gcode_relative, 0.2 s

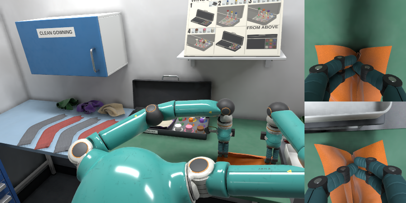R 380 -476 51, 4 0 -100, -100 1 -4, 0, tips 0 -4 142, 12 6 144, -12 5 144. L 379 -291 50, 3 -1 -100, 100 -1 3, 0, tips 0 5 142, 12 -6 144, -12 -6 145. Base. Camera -465 -302 698, 85 33 -42, 33 -94 -8

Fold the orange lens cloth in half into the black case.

T1 G91 G1 X0.0 Y0.0 Z1.0
T2 G91 G1 X0.3 Y0.3 Z1.0
